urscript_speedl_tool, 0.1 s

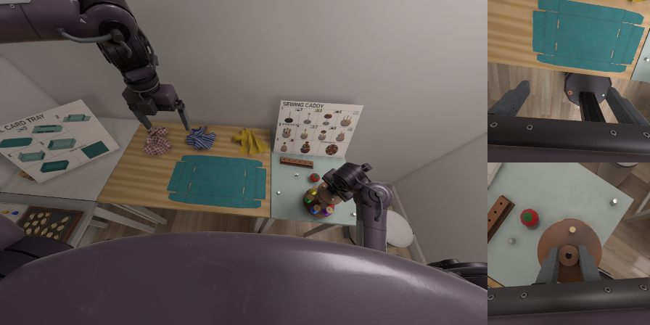R 368 626 251, 29 94 18, 53 0 -85, 27. L -229 358 350, 0 100 0, 100 0 -5, 110. Base. Camera 821, 0 85 52, 100 0 0

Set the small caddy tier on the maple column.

speedl(in_tool([-0.011, 0.000, 0.032, 0.00, 0.00, 0.00]), a=5) # right
rq_move(255) # right
speedl(in_tool([0.000, 0.000, 0.000, 0.00, 0.00, 0.00]), a=5) # left
rq_move(0) # left
set_base([0.000, 0.000, 0.00])
